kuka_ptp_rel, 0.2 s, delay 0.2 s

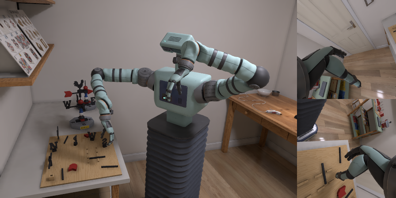R joints 72 74 -84 119 91 -51 -11, 427 -213 135, 21 -28 -94, 14 96 -25, 53, tips 12 7 105, 17 72 105, 3 72 105. L joints 117 81 -68 116 130 -109 98, 422 201 501, -1 0 -100, -100 0 1, 81, tips 13 10 103, 18 -89 104, 3 -90 105. Torso joints 299. Base. Camera 1201 647 807, -76 -56 -34, -61 80 4

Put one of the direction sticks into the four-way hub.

R: PTP_REL {A1 -1.31, A2 -2.23, A3 0.74, A4 0.20, A5 -8.34, A6 0.65, A7 11.64}
R: GRIP(32.4)
R: SET_thumb({thumb_x 0.0, thumb_y 9.4, thumb_z 0.0})
R: SET_index({index_x 0.0, index_y -9.3, index_z 0.0})
R: SET_middle({middle_x 0.0, middle_y -9.4, middle_z 0.0})
L: PTP_REL {A1 -0.04, A2 -0.05, A3 -0.01, A4 -0.08, A5 -0.05, A6 0.02, A7 -0.05}
